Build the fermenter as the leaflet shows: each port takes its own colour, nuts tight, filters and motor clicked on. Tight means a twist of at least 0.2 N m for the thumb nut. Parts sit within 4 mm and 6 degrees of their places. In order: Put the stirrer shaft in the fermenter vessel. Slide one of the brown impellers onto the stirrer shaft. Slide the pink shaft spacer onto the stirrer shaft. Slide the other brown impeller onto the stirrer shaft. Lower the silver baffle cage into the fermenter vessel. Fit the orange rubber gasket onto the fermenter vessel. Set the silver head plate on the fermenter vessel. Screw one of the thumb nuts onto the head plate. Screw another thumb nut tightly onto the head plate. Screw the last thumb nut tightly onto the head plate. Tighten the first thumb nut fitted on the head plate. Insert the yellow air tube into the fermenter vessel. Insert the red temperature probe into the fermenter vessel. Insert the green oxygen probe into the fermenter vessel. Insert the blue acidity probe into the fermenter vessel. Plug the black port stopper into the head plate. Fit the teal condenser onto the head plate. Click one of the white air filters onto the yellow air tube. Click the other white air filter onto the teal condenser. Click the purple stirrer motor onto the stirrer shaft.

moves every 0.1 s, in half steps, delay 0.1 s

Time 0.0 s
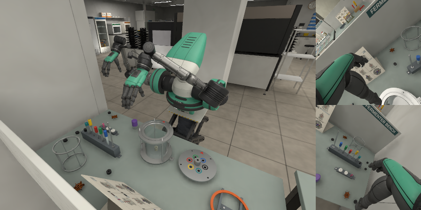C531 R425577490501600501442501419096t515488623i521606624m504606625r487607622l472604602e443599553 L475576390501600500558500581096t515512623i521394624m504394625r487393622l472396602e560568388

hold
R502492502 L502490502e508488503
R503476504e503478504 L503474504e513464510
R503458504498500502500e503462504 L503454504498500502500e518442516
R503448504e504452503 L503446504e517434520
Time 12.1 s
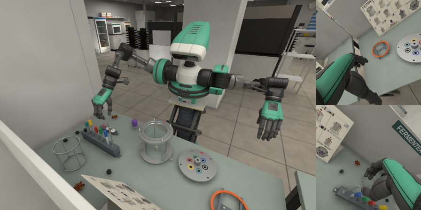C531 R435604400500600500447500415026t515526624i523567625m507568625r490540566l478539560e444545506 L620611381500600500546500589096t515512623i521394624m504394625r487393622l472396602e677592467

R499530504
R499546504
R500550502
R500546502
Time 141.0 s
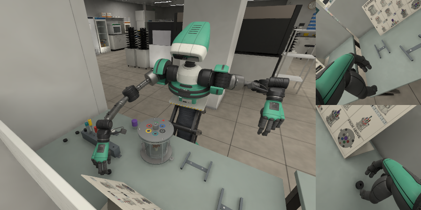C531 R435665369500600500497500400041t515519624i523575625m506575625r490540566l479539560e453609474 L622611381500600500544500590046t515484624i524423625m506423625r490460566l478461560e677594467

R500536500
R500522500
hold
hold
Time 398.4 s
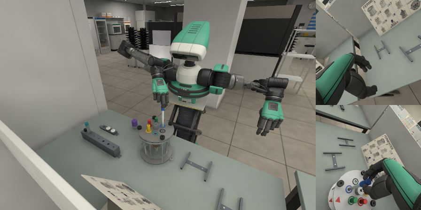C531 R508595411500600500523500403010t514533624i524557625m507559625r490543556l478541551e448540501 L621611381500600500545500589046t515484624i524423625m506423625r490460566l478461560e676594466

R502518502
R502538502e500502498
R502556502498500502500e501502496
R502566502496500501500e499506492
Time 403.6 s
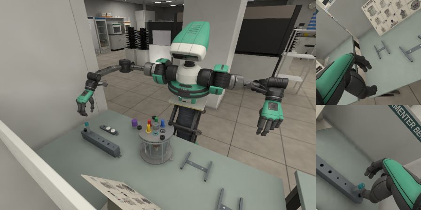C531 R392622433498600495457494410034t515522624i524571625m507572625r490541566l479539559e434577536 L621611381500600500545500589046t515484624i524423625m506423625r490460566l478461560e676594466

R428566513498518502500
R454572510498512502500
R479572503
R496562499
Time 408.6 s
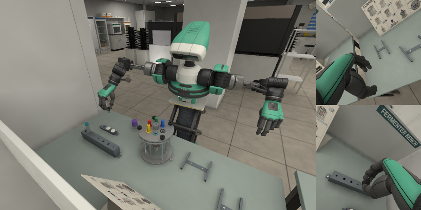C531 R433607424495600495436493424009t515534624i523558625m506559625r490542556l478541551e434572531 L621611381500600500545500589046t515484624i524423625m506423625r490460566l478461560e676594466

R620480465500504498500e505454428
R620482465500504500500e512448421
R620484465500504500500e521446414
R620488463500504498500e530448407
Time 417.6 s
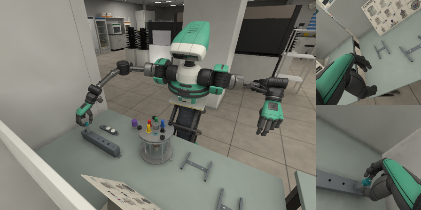C531 R387641431500600500427500431020t515529624i524564625m506564626r490540566l478539559e432579528 L621611381500600500545500589046t515484624i524423625m506423625r490460566l478461560e676594466

Rt500498500i500495500m500499500
Rt501504498i499499499m500496498
Rt501513496i499496498m500492497r500501498l501501498
Rt502518495i499495498m500492497r500500497
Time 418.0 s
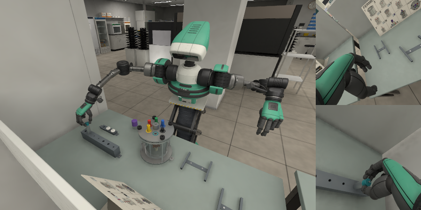C531 R387641431500600500427500431015t515530624i524560625m506561626r490540566l478539559e432579528 L621611381500600500545500589046t515484624i524423625m506423625r490460566l478461560e676594466

Rt501516495i499494498m500492497r500500497l501501497
Ri499493498m500491496r500500497
Rr500500497l500500498
Rm499491496r500500497l500500498
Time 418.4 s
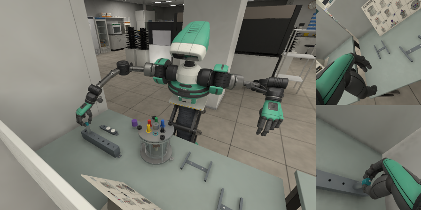C531 R387641431500600500427500431013t516532624i524560625m507561626r490540562l479540556e432579528 L621611381500600500545500589046t515484624i524423625m506423625r490460566l478461560e676594466

hold
R500496500r500501497l500501498
R500490500
R502482500r500501497l500501498
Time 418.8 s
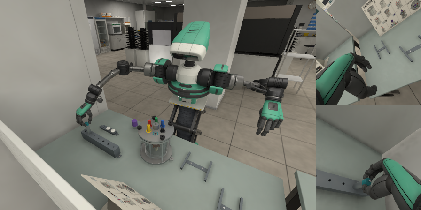C531 R387640431500600500427500431013t516532624i524559625m506561626r490541559l478540554e432579528 L621611381500600500545500589046t515484624i524423625m506423625r490460566l478461560e676594466

R504476501
R510470497
R517464494t500516495m500490496r500501499l500501498
R528458490t500518494i498492497m500489495
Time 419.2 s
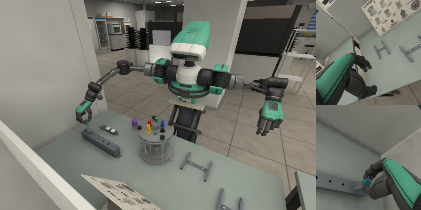C531 R389635431500600500427500431013t516532624i524559625m506561626r490541557l478541552e433578528 L621611381500600500545500589046t515484624i524423625m506423625r490460566l478461560e676594466

R538456485t501520493i498491497m500488495r500501499e499484496
R555454479r499501499e499482492
R568448473e504482488
R579446470e500480482
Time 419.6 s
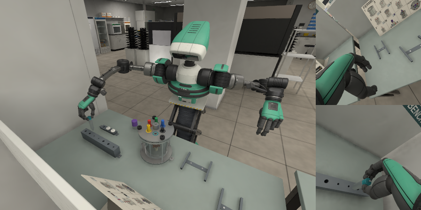C531 R398626427500600500427500431012t516532624i524559625m507561626r490542556l478542550e433575528 L621611381500600500545500589046t515484624i524423625m506423625r490460566l478461560e676594466

R587440465e501474474
R594438462e502468466
R596440462
R598440460
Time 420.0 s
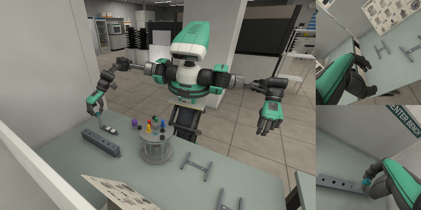C531 R417613419500600500427500432012t516532624i524559625m507560626r489543556l478542550e433570523 L621611381500600500545500589046t515484624i524423625m506423625r490460566l478461560e676594466

R600444459
R602446459e516454444
R604448459
R604450461
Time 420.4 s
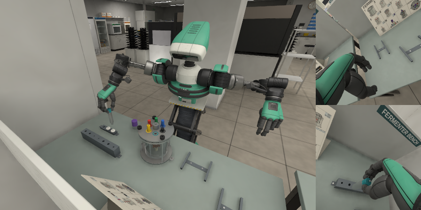C531 R438602411500600500427500432012t516532624i524559625m507560626r489543556l478542550e435562513 L621611381500600500545500589046t515484624i524423625m506423625r490460566l478461560e676594466

R604454461
R606458460500500498500e535456434
R610462460e541456435
R610468464e545462435
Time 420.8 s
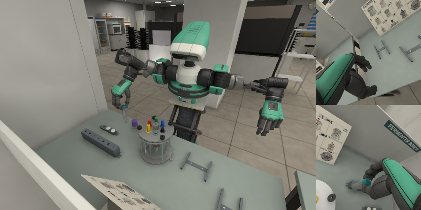C531 R461592403500600500427500432012t516532624i524559625m507560626r489543556l478542550e441553499 L621611381500600500545500589046t515484624i524423625m506423625r490460566l478461560e676594466

R609478468e549468436
R605488471e551474438
R596500476e548482444
R581514482e538490457
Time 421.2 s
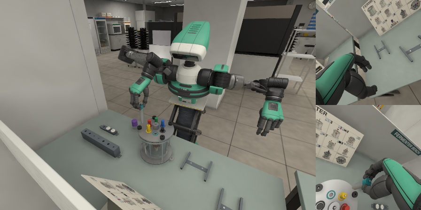C531 R483589396500600500427500432012t516532624i524559625m507560626r489543556l478542550e452546485 L621611381500600500545500589046t515484624i524423625m506423625r490460566l478461560e676594466

R566522489
R549530494
R533534498
R518534500
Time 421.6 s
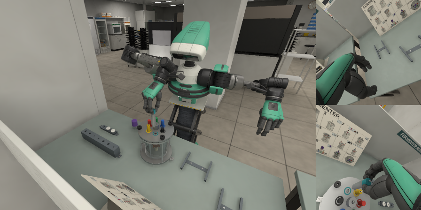C531 R496594394500600500427500432012t516532624i524559625m507560626r489543556l478542550e459545477 L621611381500600500545500589046t515484624i524423625m506423625r490460566l478461560e676594466

R508530501
R502522502
R500516502
R500510500
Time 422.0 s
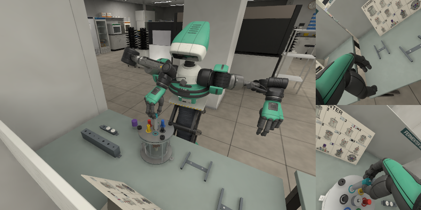C531 R498600394500600500427500432012t516532624i524559625m507560626r489543556l478542550e459547475 L621611381500600500545500589046t515484624i524423625m506423625r490460566l478461560e676594466

hold
hold
hold
R497510506500500502500
R497520510499500504500
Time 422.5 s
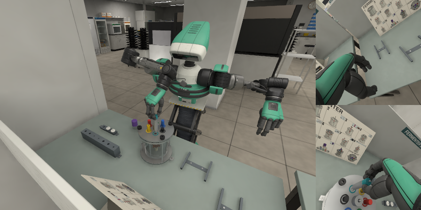C531 R498601394500600500427500432012t516532624i524559625m507560626r489543556l478542550e459548475 L621611381500600500545500589046t515484624i524423625m506423625r490460566l478461560e676594466

R497524508
R499520504500500502500e500500500
R500518500
R502516500
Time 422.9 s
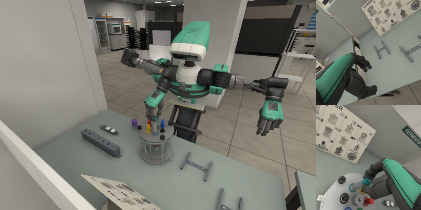C531 R497606395498600500427499432012t516532624i524559625m507560626r489543556l478542550e458548475 L621611381500600500545500589046t515484624i524423625m506423625r490460566l478461560e676594466

R500516500
R500516500
R500510500
hold
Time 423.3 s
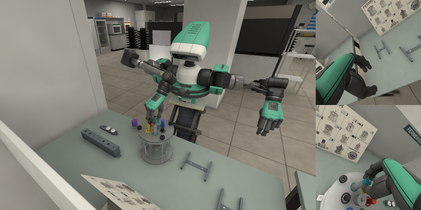C531 R498609395498600500427499432012t516532624i524559625m507560626r489543556l478542550e458550474 L621611381500600500545500589046t515484624i524423625m506423625r490460566l478461560e676594466

hold
Rt500510497i499496498m499494497
Rt500499500i500499500m500499500
Ri500501500m500501500
Rt500499500i500502500m501502500
Rt500499500i500503500m500502500
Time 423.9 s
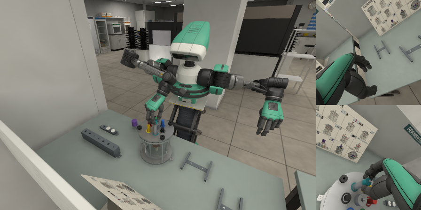C531 R498610395498600500427499432016t516530624i524560625m506562626r489543556l478542550e458550474 L621611381500600500545500589046t515484624i524423625m506423625r490460566l478461560e676594466

Rt500498500i500503500m500503500
Rt500492500i500509500m500510499r500500503l501498503
Rt500487500i500513500m500513499r500499504l500499503
Ri500513500m500512499r500498507l501498505
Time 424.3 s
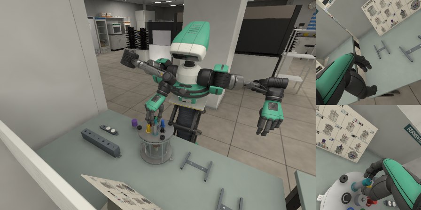C531 R498610395498600500427499432027t516526624i524567625m507569625r490542557l478541552e458550474 L621611381500600500545500589046t515484624i524423625m506423625r490460566l478461560e676594466

Rm500506500l500499503
Rt499497500r500500504l501498503
Rr500500502l501499503
Rr500500502
hold
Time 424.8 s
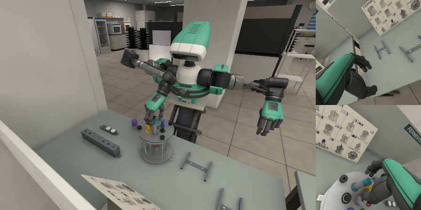C531 R498610395498600500427499432046t515516624i524578625m507578625r490541564l479539558e458550474 L621611381500600500545500589046t515484624i524423625m506423625r490460566l478461560e676594466

R500488502r500500502l500500501
R500468502l500500501
R496462503
R487474510
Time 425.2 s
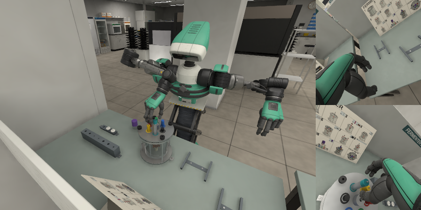C531 R498605395498600500427498432047t515516624i524578625m507578625r490541566l479539559e458549474 L621611381500600500545500589046t515484624i524423625m506423625r490460566l478461560e676594466

R471494520
R451514532e464504542
R434530544e452512556
R418540554e440524573
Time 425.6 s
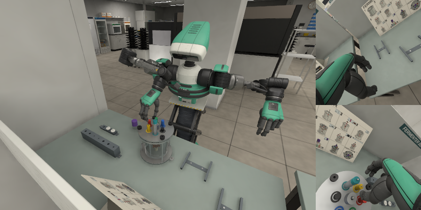C531 R490606400498600500427498432047t515516624i524578625m507578625r490541566l479539559e453549480 L621611381500600500545500589046t515484624i524423625m506423625r490460566l478461560e676594466

R411544561e441534579
R409548563e442542589
R409548563e452542592
R409548563e459546597
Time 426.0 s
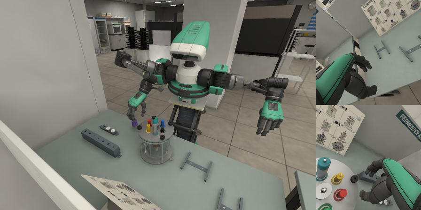C531 R471616413498600500427499432047t515516624i524578625m507578625r490541566l479539559e441555497 L621611381500600500545500589046t515484624i524423625m506423625r490460566l478461560e676594466

R409550563500500498500e469552599
R411558561
R414560559
R416564557
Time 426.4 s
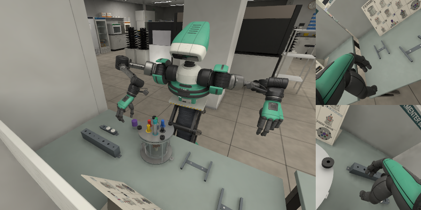C531 R452627426500600500427499431047t515516624i524578625m507578625r490541566l479539559e434567518 L621611381500600500545500589046t515484624i524423625m506423625r490460566l478461560e676594466

R418566556
R418568556
R418566556502500500500
R420564556
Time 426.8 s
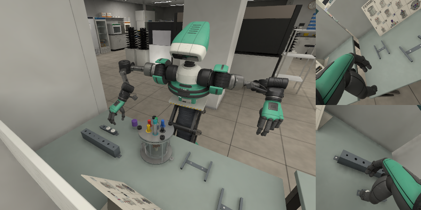C531 R435641438500600500427500431047t515516624i524578625m507578625r490541566l479539559e434579536 L621611381500600500545500589046t515484624i524423625m506423625r490460566l478461560e676594466

R429558549
R442550539
R462540525
R480532514
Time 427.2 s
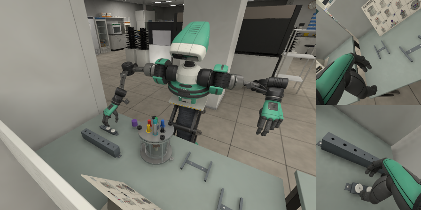C531 R421653447500600501427500431047t515516624i524578625m507578625r490541566l479539559e438586547 L621611381500600500545500589046t515484624i524423625m506423625r490460566l478461560e676594466

R494522503
R500510500
hold
hold
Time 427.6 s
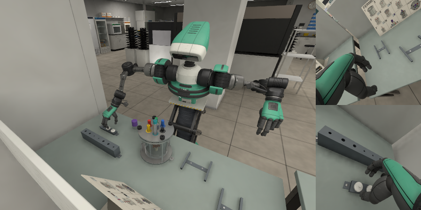C531 R419657448500600500427500431047t515516624i524578625m507578625r490541566l479539559e438586548 L621611381500600500545500589046t515484624i524423625m506423625r490460566l478461560e676594466

R499516504
R499534506
R501546506
R501548504
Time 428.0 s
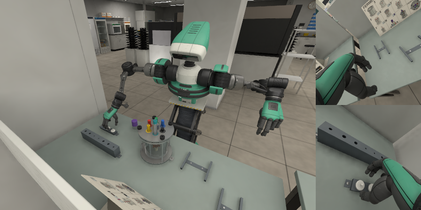C531 R419662449500600500427500431047t515516624i524578625m507578625r490541566l479539559e438586548 L621611381500600500545500589046t515484624i524423625m506423625r490460566l478461560e676594466

R500544502
R500534500
R500518500
hold
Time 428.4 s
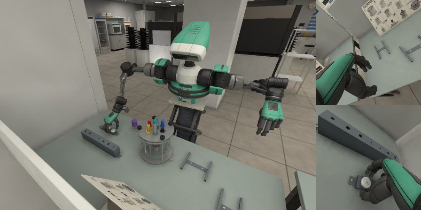C531 R419670449500600501427500431047t515516624i524578625m507578625r490541566l479539559e436586545 L621611381500600500545500589046t515484624i524423625m506423625r490460566l478461560e676594466

hold
hold
R500500500t500506500i499494500m500494500
Rt500511500i499489500m500489500
Rt500512500i500488500m500488500
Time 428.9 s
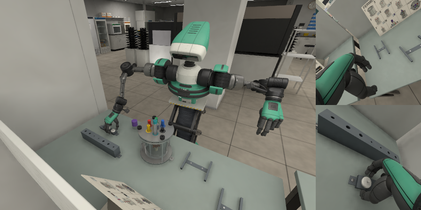C531 R419670449500600500427500431041t515519624i524574625m507574625r490541566l479539559e436586544 L621611381500600500545500589046t515484624i524423625m506423625r490460566l478461560e676594466

Rt500505500i500496500m500499500
Rt501504498i500500499m499497498r500500499
Rt502514495i499496498m499493496r500500497l501501498
Rt503523492i498489497m499487495
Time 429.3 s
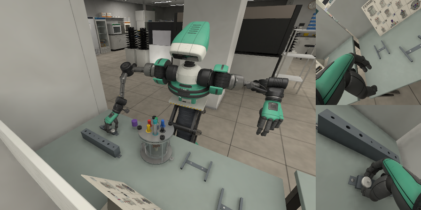C531 R419670449500600500427500431028t515526624i524568625m507571625r490541566l479539559e436586544 L621611381500600500545500589046t515484624i524423625m506423625r490460566l478461560e676594466

Ri498489497m499486495r500500497l501501497
Rt502522493i499487496m499483494r500500497
Ri499487496l500500498
Rr500500497l500500498
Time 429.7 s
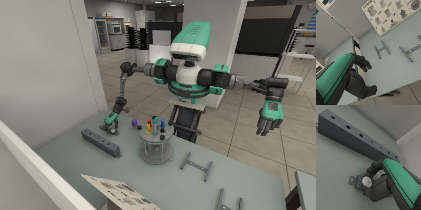C531 R419670449500600500427500431025t514529623i524567625m506571626r490541562l479540556e436586544 L621611381500600500545500589046t515484624i524423625m506423625r490460566l478461560e676594466

Rt504522493i498488497l500500498
hold
R500490502r500501497l500501498
R500470502
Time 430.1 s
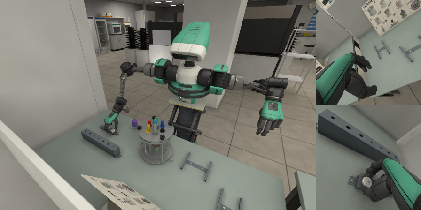C531 R419670449500600500428500431025t513529623i524567625m506571626r490541560l479540554e436586544 L621611381500600500545500589046t515484624i524423625m506423625r490460566l478461560e676594466

R506456497
R520454486t502516495i499491497m500492497r500501498l500501498
R538452473t501515496i499492498
R554440459
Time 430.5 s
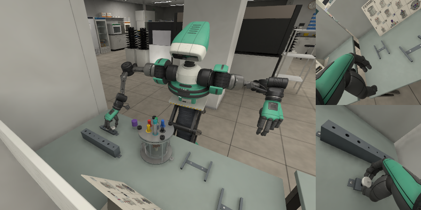C531 R422662448500600500427500431024t515528624i524566625m506567625r490542557l478541551e437586546 L621611381500600500545500589046t515484624i524423625m506423625r490460566l478461560e676594466

R567428448r500501499
R576422443t501519494i499491497m500491497
R582420442500500498500t501522493i498490497m500490497
R583420440t502525491i498488496m500489496
